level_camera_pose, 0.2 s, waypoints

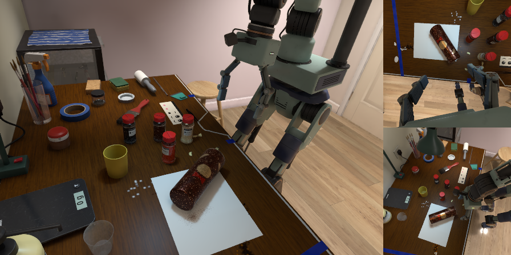R 152 327 608, -12 98 -13, -67 2 74, 114. Camera 568, 4 56 83, 100 -7 0
R538582402488598487433502574114

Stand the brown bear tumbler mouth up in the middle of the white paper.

R532592398481595476427502568114
